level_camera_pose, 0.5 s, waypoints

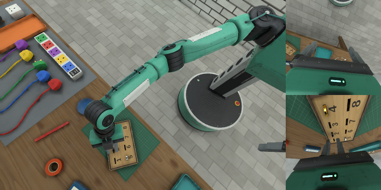R -71 597 -10, 11 86 -49, 97 0 22, 22. L 432 387 -36, 0 100 0, 83 0 -55, 110. Camera 660, 8 93 36, 100 -9 0
R482649248511586451597500522022 L608597241500600500583500445110

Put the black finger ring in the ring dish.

R482655248511586451597500522022
